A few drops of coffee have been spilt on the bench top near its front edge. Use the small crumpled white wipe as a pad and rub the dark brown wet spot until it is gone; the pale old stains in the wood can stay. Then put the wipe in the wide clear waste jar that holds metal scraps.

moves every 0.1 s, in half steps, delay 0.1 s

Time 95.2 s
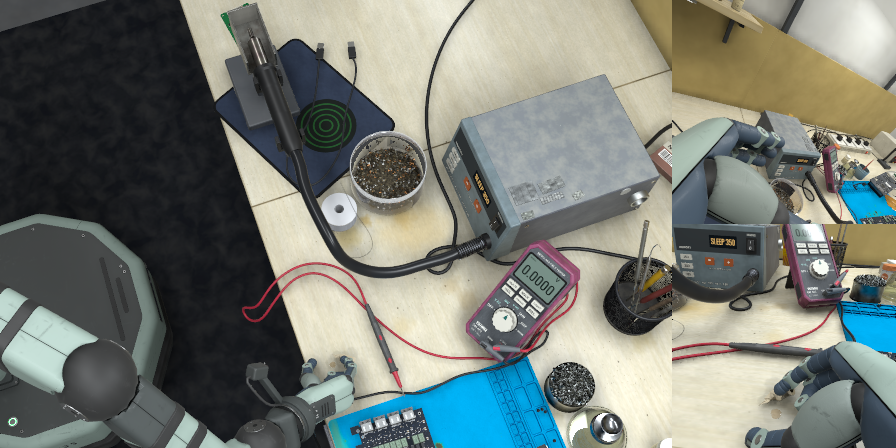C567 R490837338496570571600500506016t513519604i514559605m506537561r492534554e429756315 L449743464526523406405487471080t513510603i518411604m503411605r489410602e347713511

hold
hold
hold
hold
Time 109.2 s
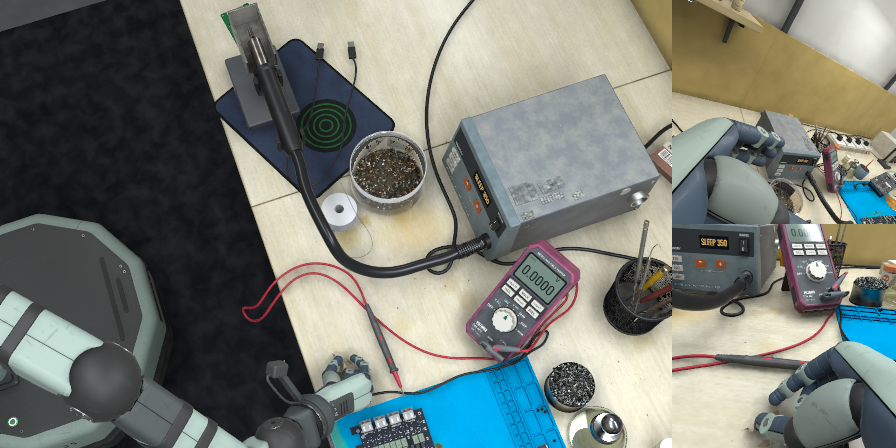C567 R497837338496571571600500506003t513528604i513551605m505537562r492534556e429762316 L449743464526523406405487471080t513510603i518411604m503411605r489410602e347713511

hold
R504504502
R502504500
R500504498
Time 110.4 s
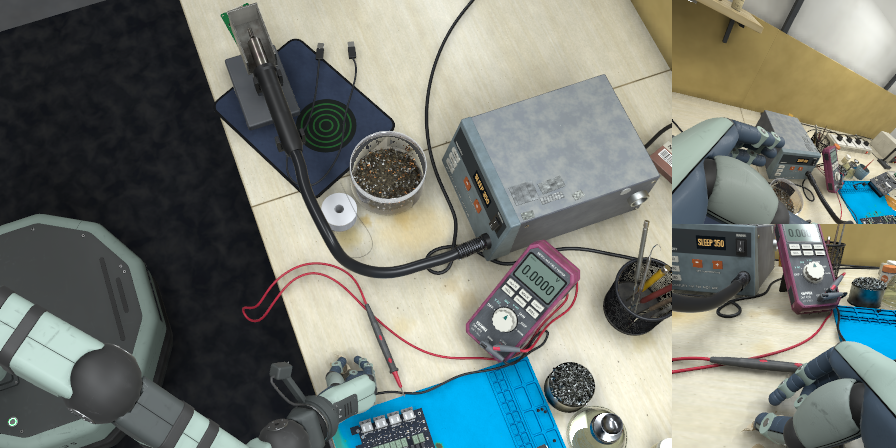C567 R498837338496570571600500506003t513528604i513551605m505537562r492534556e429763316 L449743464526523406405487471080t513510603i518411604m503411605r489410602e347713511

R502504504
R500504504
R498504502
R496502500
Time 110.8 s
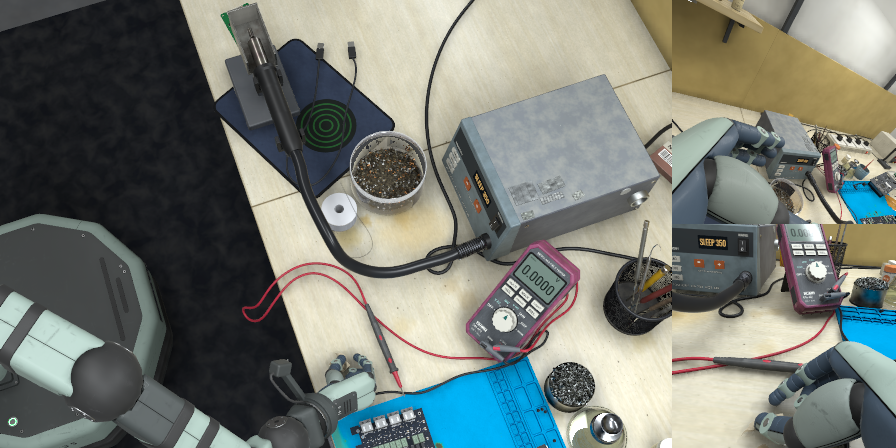C567 R498837339496570571600500506003t513528604i513551605m505537562r492534556e429763316 L449743464526523406405487471080t513510603i518411604m503411605r489410602e347713511

R496504498
R498504498
R502504498
hold
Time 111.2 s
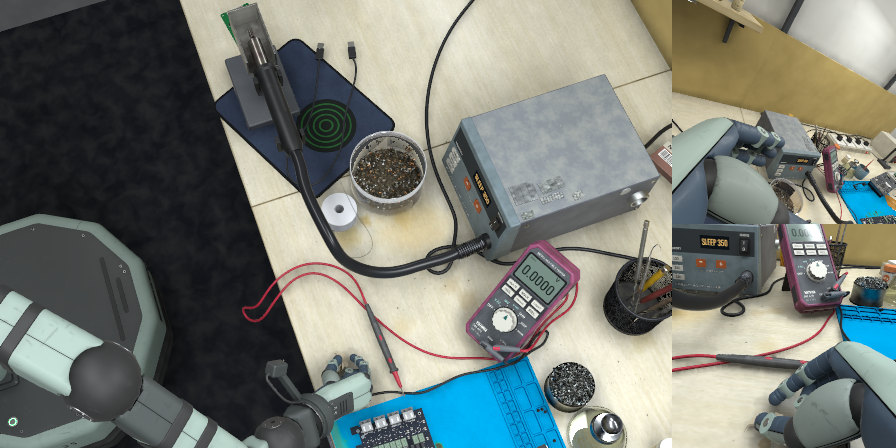C567 R497837338496570571600500506003t513528604i513551605m505537562r492534556e429761316 L449743464526523406405487471080t513510603i518411604m503411605r489410602e347713511

R504504498
hold
hold
hold
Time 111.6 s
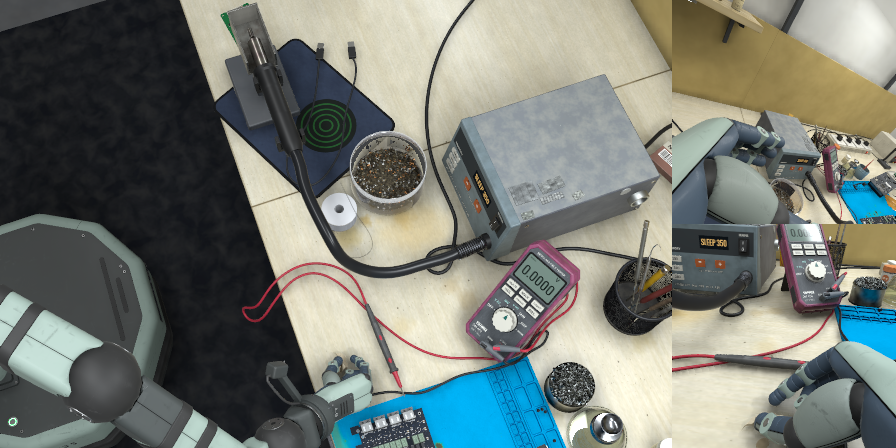C567 R497837338496570571600500506003t513528604i513551605m505537562r492534556e429762316 L449743464526523406405487471080t513510603i518411604m503411605r489410602e347713511

R500504500
R496504500
R496502500
R496502500
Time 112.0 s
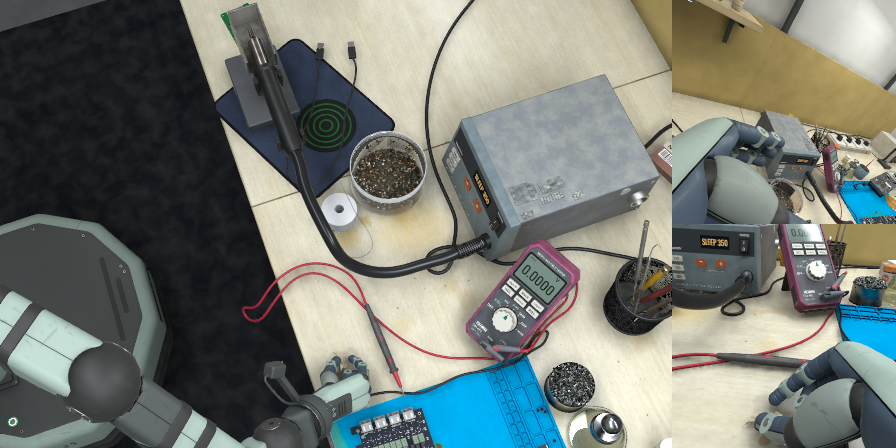C567 R496837338496570571600500506003t513528604i513551605m505537562r492534556e429760315 L449743464526523406405487471080t513510603i518411604m503411605r489410602e347713511

hold
hold
hold
R504502500
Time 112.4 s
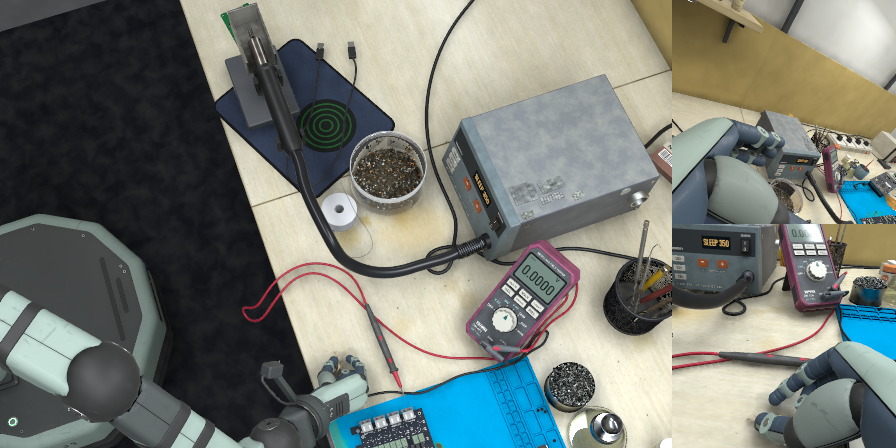C567 R495837338496570571600500506003t513528604i513551605m505537562r492534556e429760315 L449743464526523406405487471080t513510603i518411604m503411605r489410602e347713511

R502498500
hold
hold
hold
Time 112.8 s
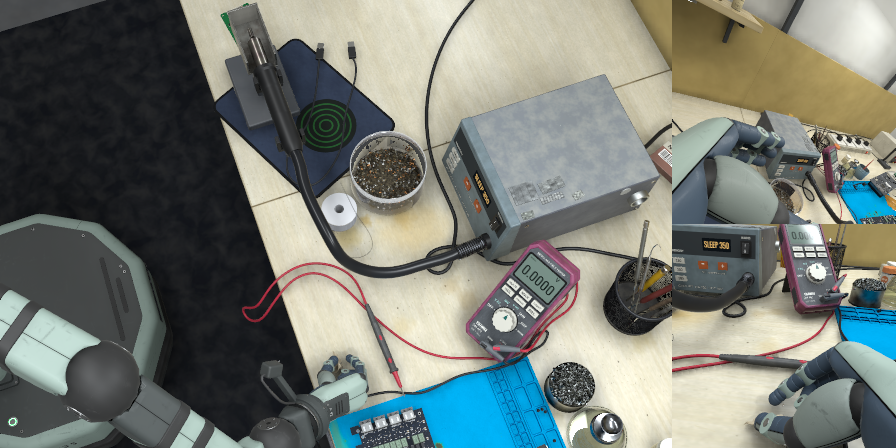C567 R495836338496570571600500506003t513528604i513551605m505537562r492534556e429759315 L449743464526523406405487471080t513510603i518411604m503411605r489410602e347713511

hold
hold
hold
hold
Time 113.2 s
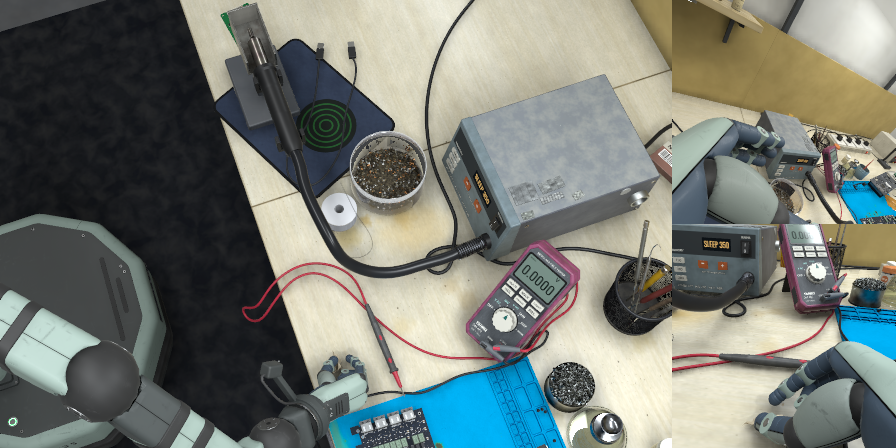C567 R495836338496570571600500506003t513528604i513551605m505537562r492534556e429759315 L449743464526523406405487471080t513510603i518411604m503411605r489410602e347713511

hold
hold
hold
hold
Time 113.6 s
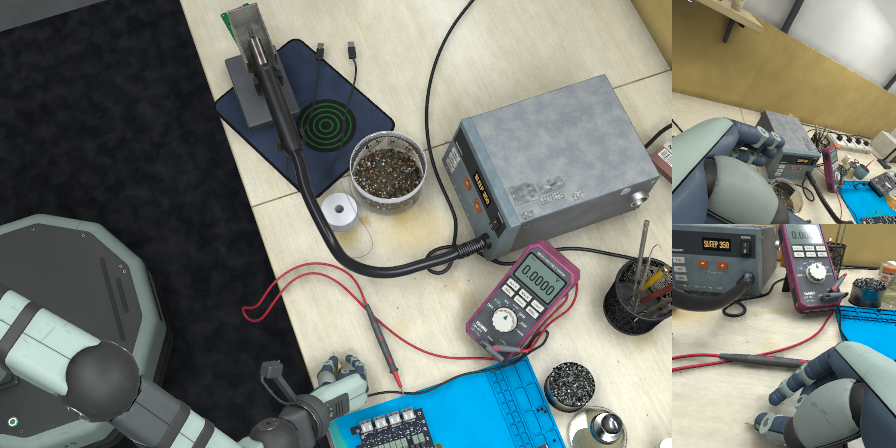C567 R495836338496570571600500506003t513528604i513551605m505537562r492534556e429759315 L449743464526523406405487471080t513510603i518411604m503411605r489410602e347713511

hold
hold
hold
hold
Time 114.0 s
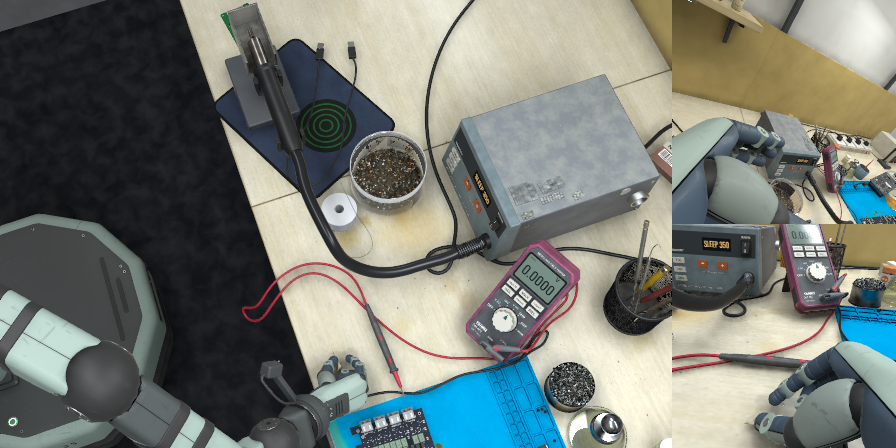C567 R495836338496570571600500506003t513528604i513551605m505537562r492534556e429759315 L449743464526523406405487471080t513510603i518411604m503411605r489410602e347713511

hold
hold
hold
hold
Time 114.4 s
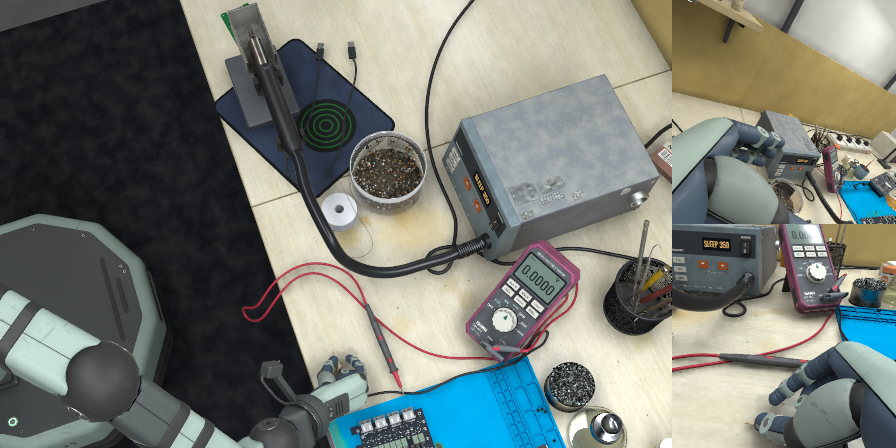C567 R495836338496570571600500506003t513528604i513551605m505537562r492534556e429759315 L449743464526523406405487471080t513510603i518411604m503411605r489410602e347713511

R504496500
R504486502
R506478514502500500500
R510476530504500500500
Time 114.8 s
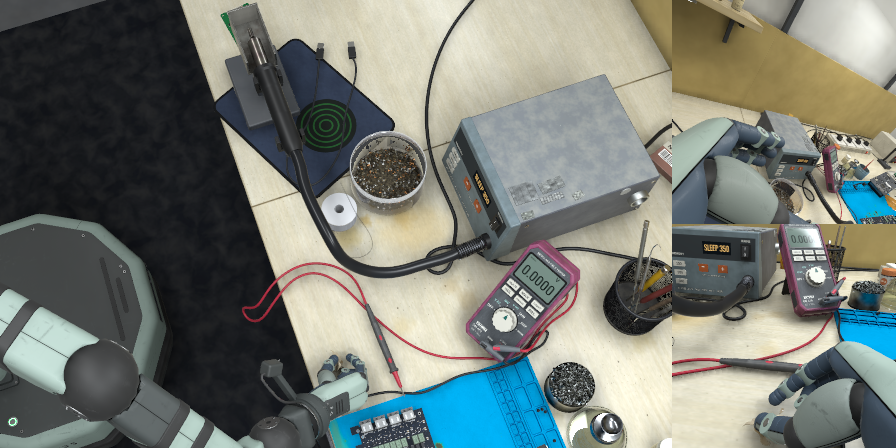C567 R495833339496570571600500506003t513528604i513551605m505537562r492534556e430756315 L449743464526523406405487471080t513510603i518411604m503411605r489410602e347713511

R515480542506500500500
R515484546506500500500
R510494530504500502500
R506500512
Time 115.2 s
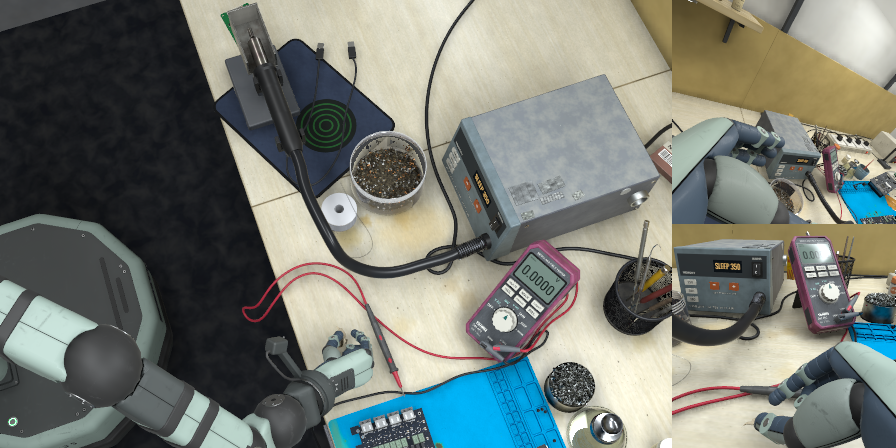C567 R498829347496567574600500506003t513528604i513551605m505537562r492534556e431753318 L449743464526523406405487471080t513510603i518411604m503411605r489410602e347713511

hold
hold
R518518484498494492500
R534532470496488486500
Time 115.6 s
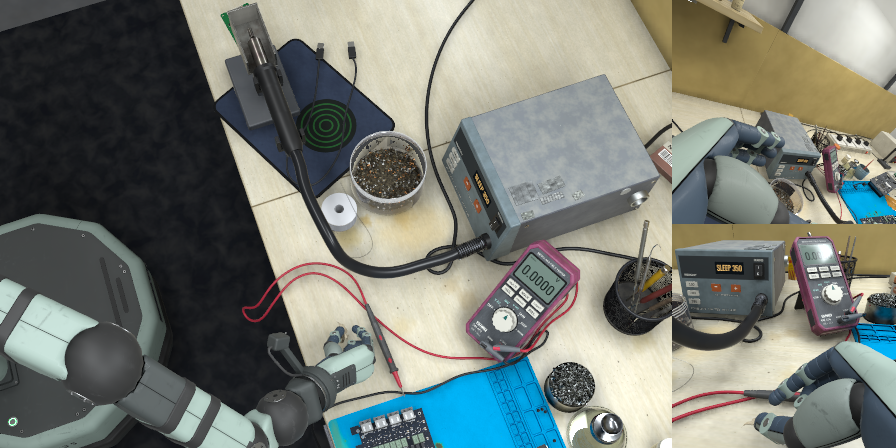C567 R498829347495567574600500506003t513528604i513551605m505537562r492534556e431752319 L449743464526523406405487471080t513510603i518411604m503411605r489410602e347713511

R530534470496486486500
R518528484496488488500e478584488
R512522492498490488500e474572494
R508520488498494492500e474566498
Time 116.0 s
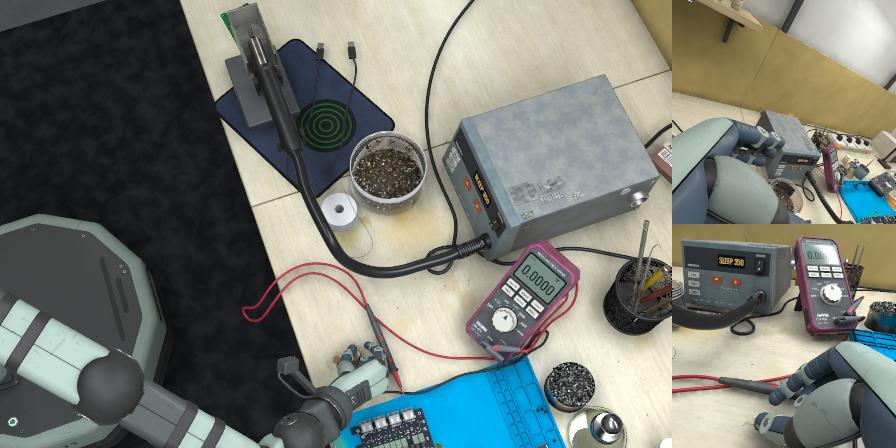C567 R502835342495570571598489517003t513528604i513551605m505537562r492534556e426776317 L449743464526523406405487471080t513510603i518411604m503411605r489410602e347713511

R508518484500498496500
R506514492
R502510496e498494492
R498510500e502484490
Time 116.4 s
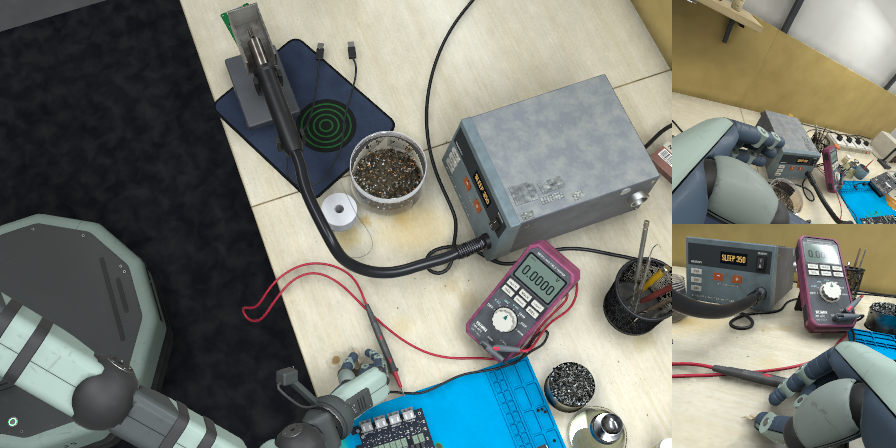C567 R502837339496571571598488518002t514529604i513551605m505537562r492534556e424781317 L449743464526523406405487471080t513510603i518411604m503411605r489410602e347713511

R496508500e504480490
R492508500t498498501e504480490
R490508498
R490506498t497496501
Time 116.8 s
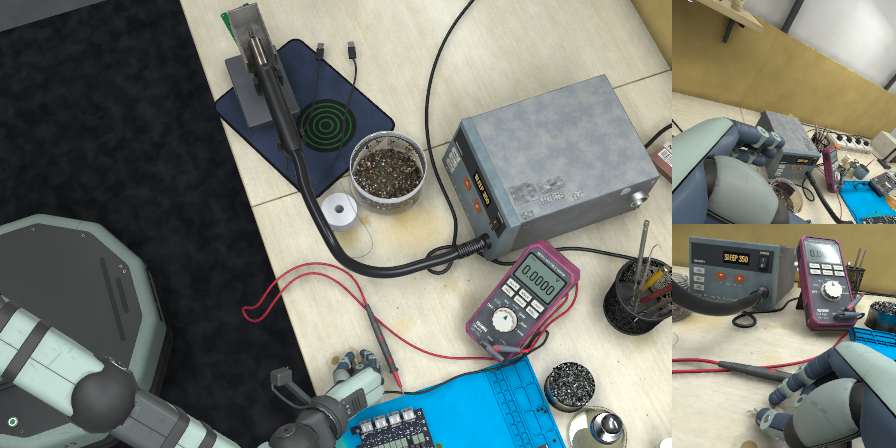C567 R500837340496570571598487518000t514531604i513551605m505537562r492534556e424779316 L449743464526523406405487471080t513510603i518411604m503411605r489410602e347713511

R490506496
R490506496t497495501
R490508496498500500500t497495501
R488508498t497494501
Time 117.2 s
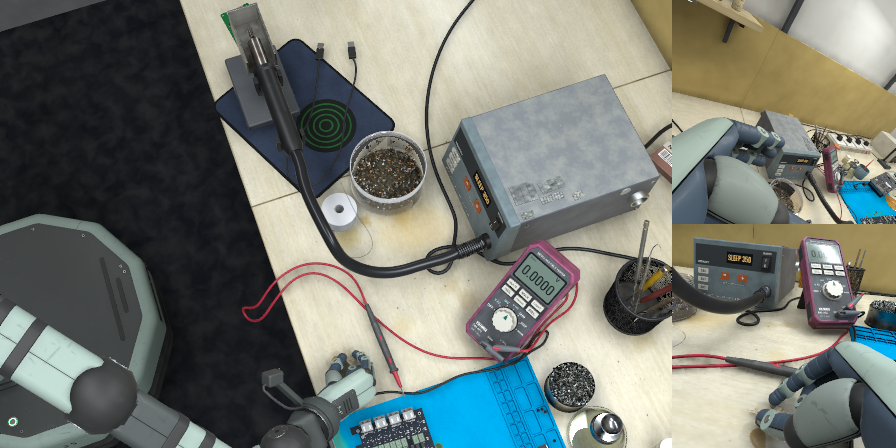C567 R497837339496571571598487518001t514530604i513551605m505537562r492534556e426772314 L449743465526523406405487471080t513510603i518411604m503411605r489410602e347713511

R488508498t496494501
R490506498t496493501
R492502498
R494496500
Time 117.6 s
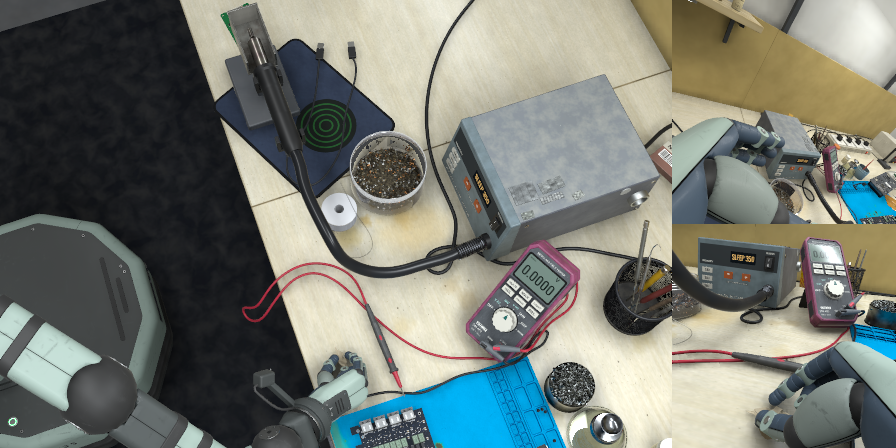C567 R495837339496571571598487518002t513529604i513551605m505537562r492534556e427768313 L449743465526523406405487471080t513510603i518411604m503411605r489410602e347713511

R496488500t496495501
R498488500t499498501
R502494500t502503500
hold
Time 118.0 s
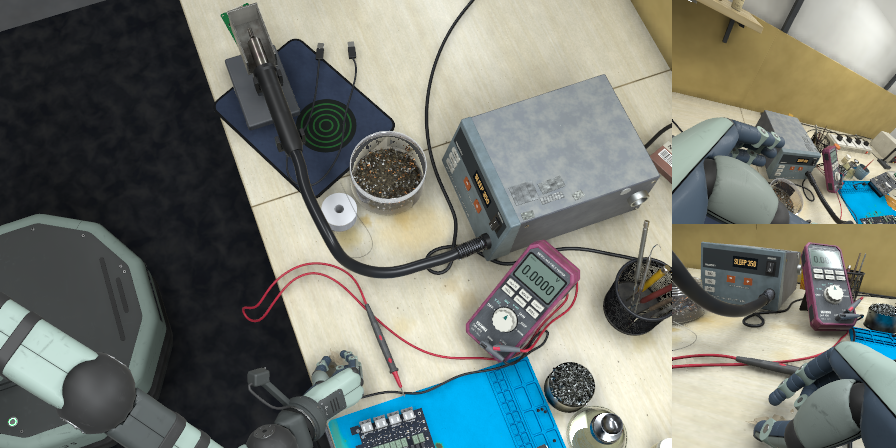C567 R493835339496571570598488518007t510524605i513551605m505537562r492534556e427763313 L449743464526523406405487471080t513510603i518411604m503411605r489410602e347713511

R504502500t502504499
hold
R502502500500504504500t501498500i500504500
R504502500500510510500t500493500i499507500
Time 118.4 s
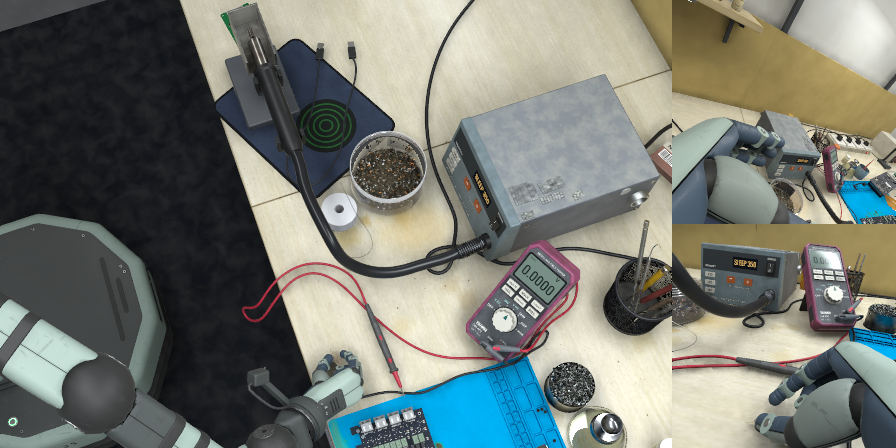C567 R493834339496571571598488518003t512528604i513551605m505537562r492534556e427763313 L449743464526523406405487471080t513510603i518411604m503411605r489410602e347713511

R504502500498514516500t500490500i499510500
R502502500498516518500t500489500i499511500
R502502500498514514500i500508500
hold
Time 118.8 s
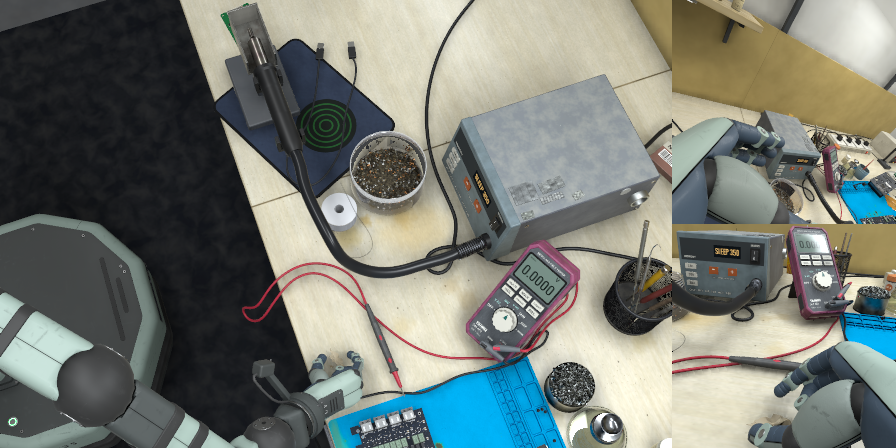C567 R493834339496570571600499508019t512517605i512562605m505537562r492534556e429756313 L449743465526523406405487471080t513510603i518411604m503411605r489410602e347713511

hold
hold
hold
hold
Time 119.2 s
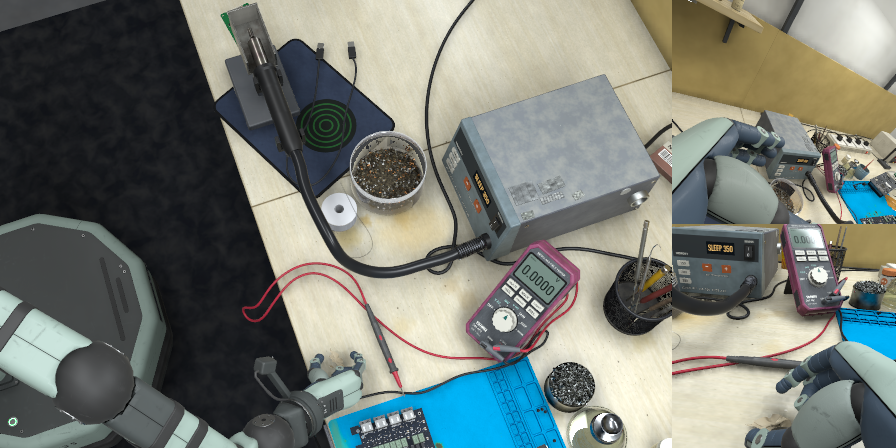C567 R493834339496571571600500506023t512515605i513565605m505537562r492534556e429754314 L449743464526523406405487471080t513510603i518411604m503411605r489410602e347713511

hold
hold
hold
hold
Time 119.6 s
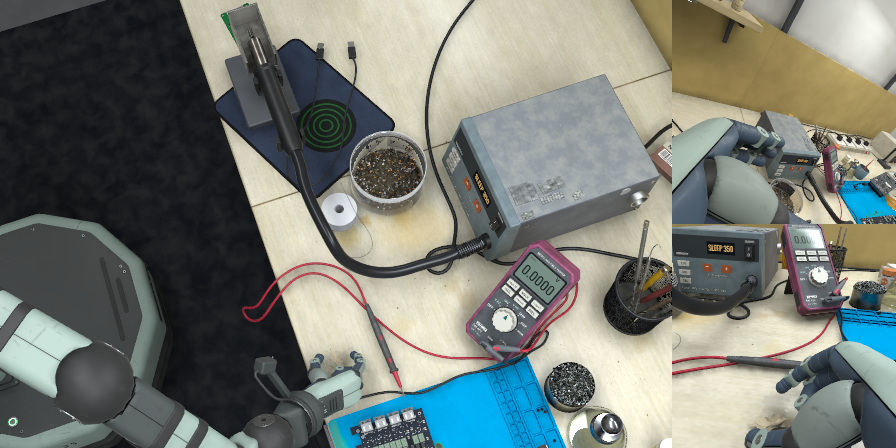C567 R493834339496571571600500506023t512515605i513565605m505537562r492534556e429754314 L449743464526523406405487471080t513510603i518411604m503411605r489410602e347713511

hold
hold
hold
hold
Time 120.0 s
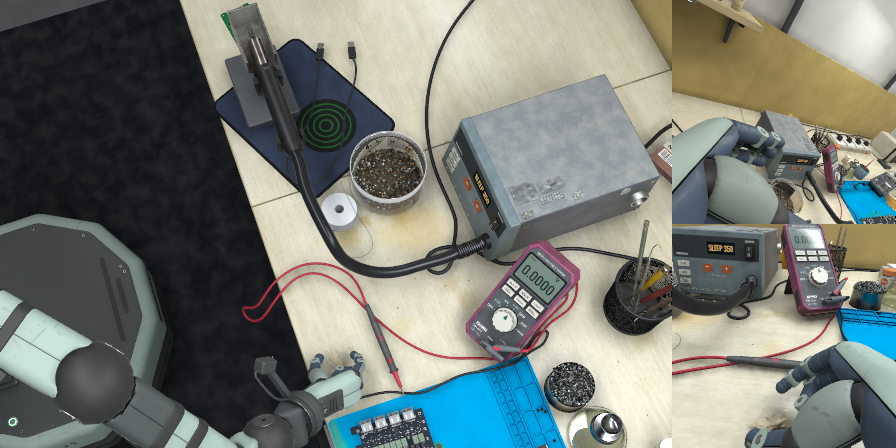C567 R493834339496571571600500506023t512515605i513565605m505537562r492534556e429754314 L449743464526523406405487471080t513510603i518411604m503411605r489410602e347713511

hold
hold
hold
hold
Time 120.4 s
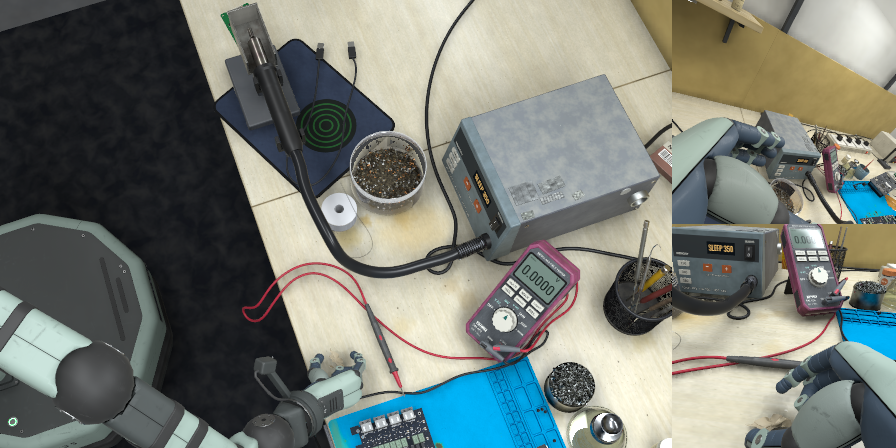C567 R493834339496571571600500506023t512515605i513565605m505537562r492534556e429754314 L449743464526523406405487471080t513510603i518411604m503411605r489410602e347713511

hold
hold
hold
hold
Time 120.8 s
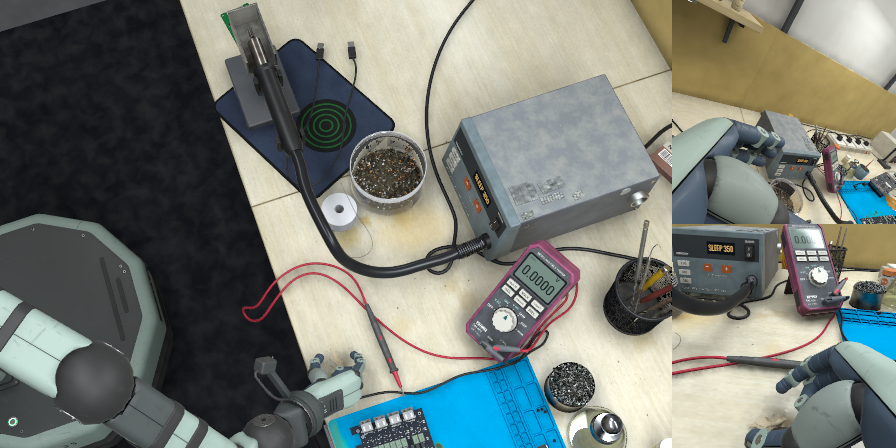C567 R493834339496571571600500506023t512515605i513565605m505537562r492534556e429754314 L449743464526523406405487471080t513510603i518411604m503411605r489410602e347713511

hold
hold
hold
hold
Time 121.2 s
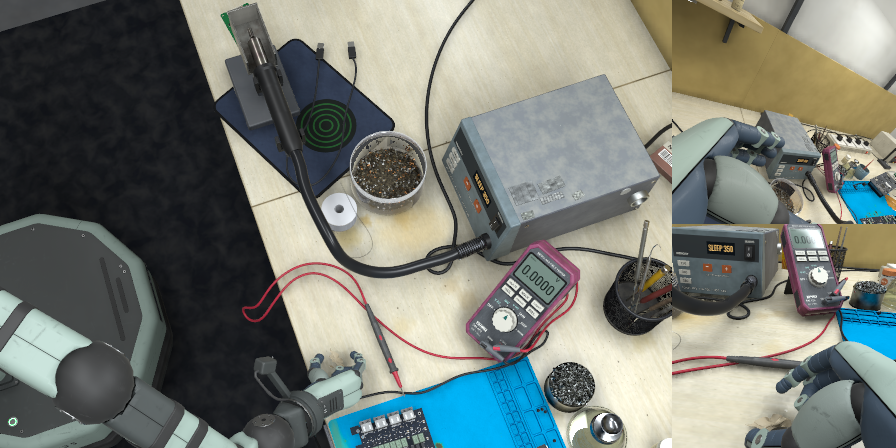C567 R493834339496571571600500506023t512515605i513565605m505537562r492534556e429754314 L449743464526523406405487471080t513510603i518411604m503411605r489410602e347713511

hold
hold
hold
hold
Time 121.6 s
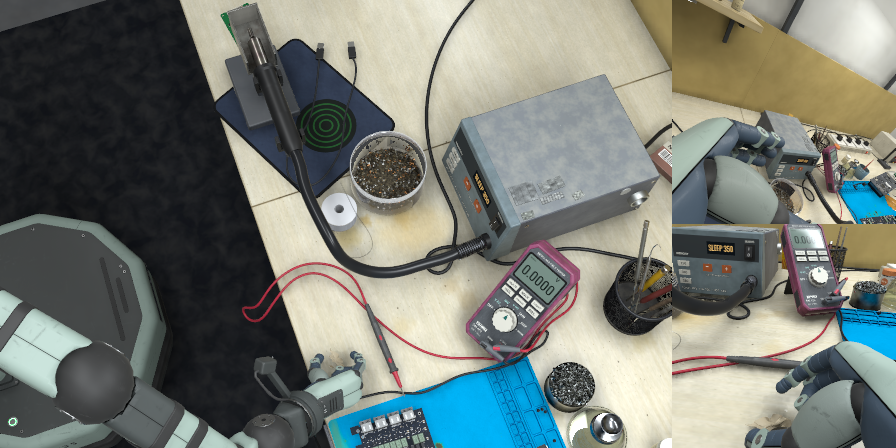C567 R493834339496571571600500506023t512515605i513565605m505537562r492534556e429754314 L449743464526523406405487471080t513510603i518411604m503411605r489410602e347713511

hold
hold
hold
hold
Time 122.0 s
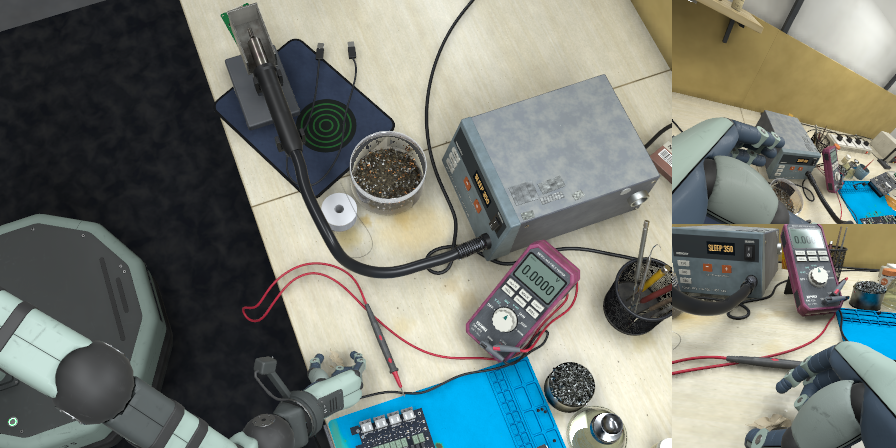C567 R493834339496571571600500506023t512515605i513565605m505537562r492534556e429754314 L449743464526523406405487471080t513510603i518411604m503411605r489410602e347713511

hold
hold
hold
hold
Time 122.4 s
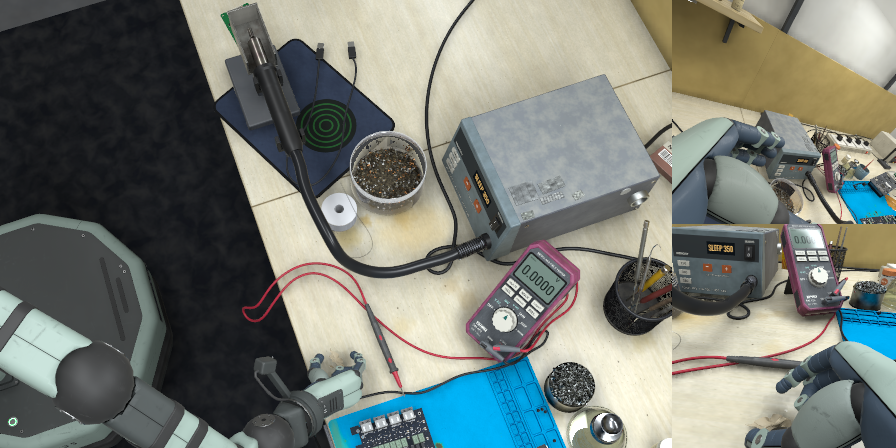C567 R493834339496571571600500506023t512515605i513565605m505537562r492534556e429754314 L449743464526523406405487471080t513510603i518411604m503411605r489410602e347713511

hold
hold
hold
hold
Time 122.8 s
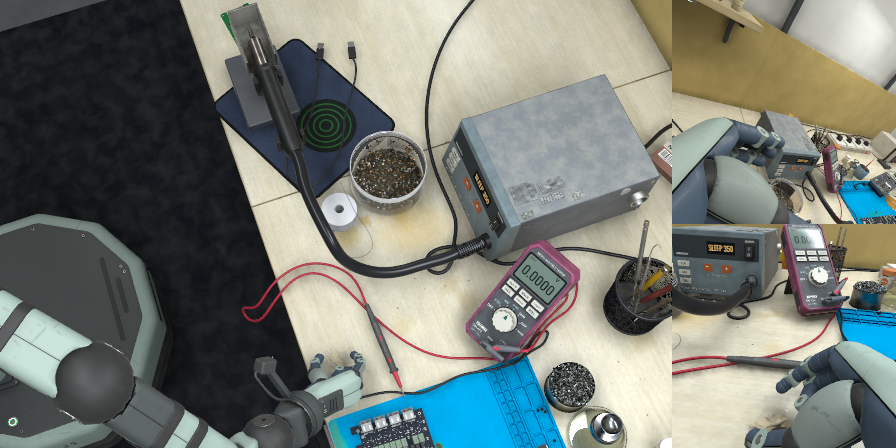C567 R493834339496571571600500506023t512515605i513565605m505537562r492534556e429754314 L449743464526523406405487471080t513510603i518411604m503411605r489410602e347713511

hold
hold
hold
hold
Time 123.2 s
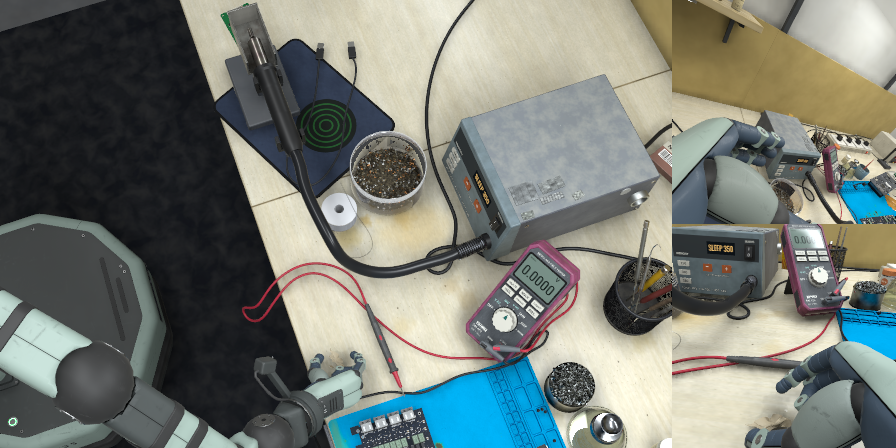C567 R493834339496571571600500506023t512515605i513565605m505537562r492534556e429754314 L449743464526523406405487471080t513510603i518411604m503411605r489410602e347713511

hold
hold
hold
hold
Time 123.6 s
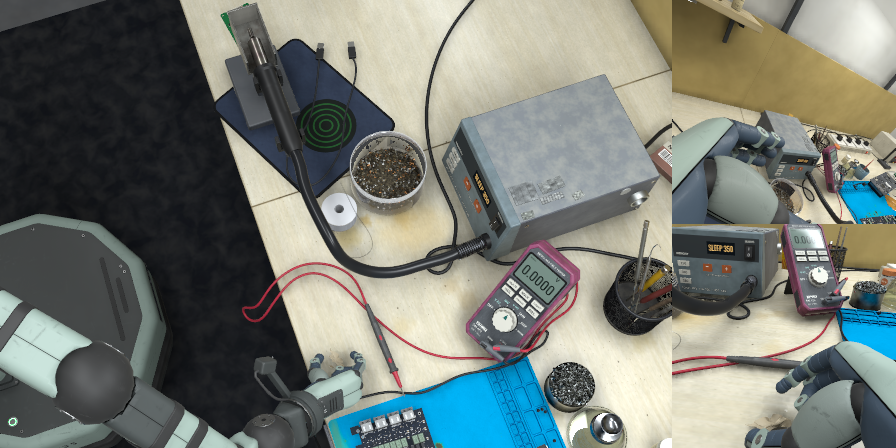C567 R493834339496571571600500506023t512515605i513565605m505537562r492534556e429754314 L449743464526523406405487471080t513510603i518411604m503411605r489410602e347713511

hold
hold
hold
hold
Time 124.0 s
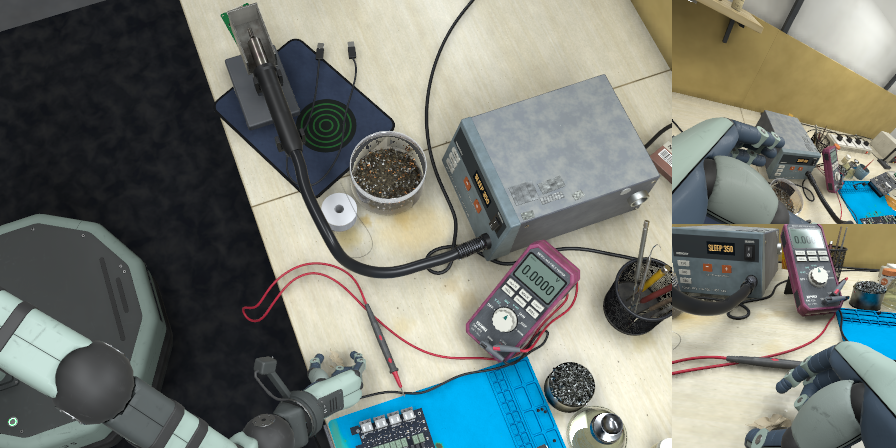C567 R493834339496571571600500506023t512515605i513565605m505537562r492534556e429754314 L449743464526523406405487471080t513510603i518411604m503411605r489410602e347713511

hold
hold
R502512500t500505500i500497500
R504518500t500509500i500493500
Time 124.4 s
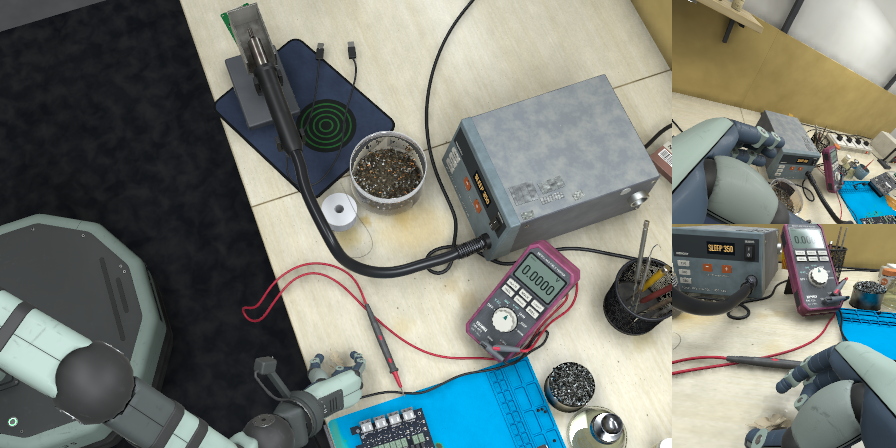C567 R493835339496571571600500506022t512515605i513564605m505537562r492534556e429755314 L449743464526523406405487471080t513510603i518411604m503411605r489410602e347713511

R504518500t500511500i500490500
R504514500t500505500i500490500
Rt500504500i500495500
R502506500t500501499
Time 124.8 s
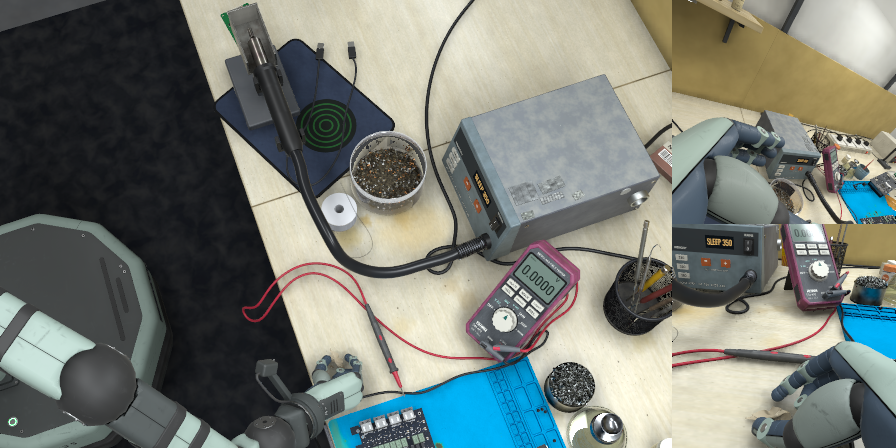C567 R493837339496571571600500506008t513524605i513554606m505537562r492534556e429757314 L449743464526523406405487471080t513510603i518411604m503411605r489410602e347713511

Rt500502499i500499499m500500499r500500499
Rt500502500i500498500m499500500
Rt500501500m500500499
Ri500499500
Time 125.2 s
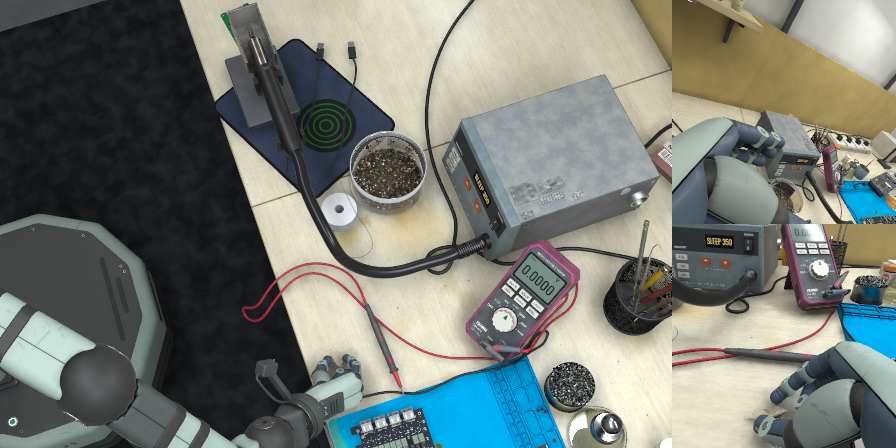C567 R493837339496571571600500506005t513526604i513552605m505537562r492534555e429757314 L449743464526523406405487471080t513510603i518411604m503411605r489410602e347713511

Rm500500501r500500501
Rm500500501
hold
hold
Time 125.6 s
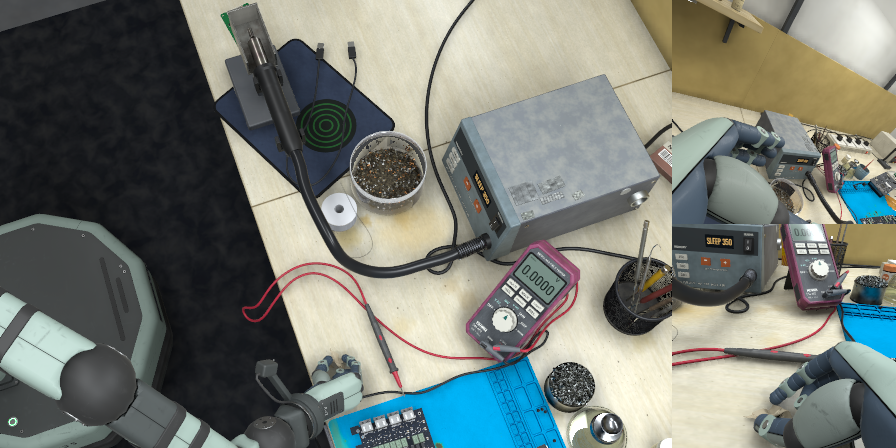C567 R493837338496571571600500506005t513527604i513552605m505537562r492534556e429757314 L449743464526523406405487471080t513510603i518411604m503411605r489410602e347713511

Rt500502500i500498500
Rt500504500i500496500
hold
Rt500504500i501496500
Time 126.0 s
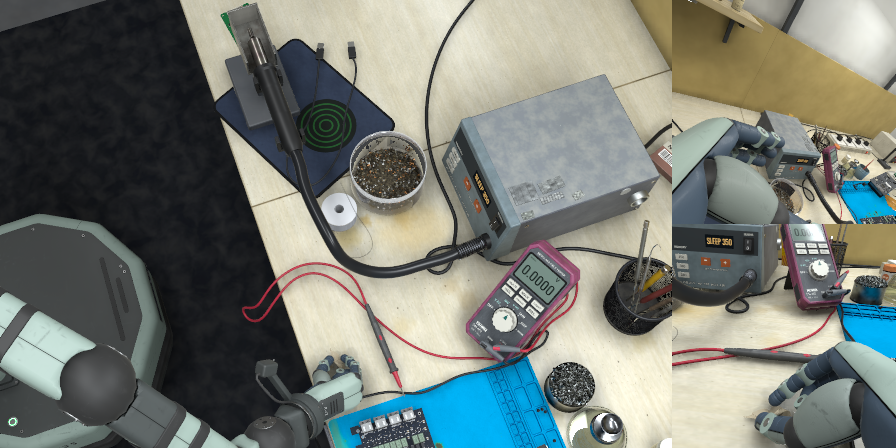C567 R493837338496571571600500506001t513529604i513549605m505537562r492534556e429757314 L449743464526523406405487471080t513510603i518411604m503411605r489410602e347713511

Rt500503500i501496500
Rt500503500i501496500
Rt500503500i500496500
Rt500503500i500496499
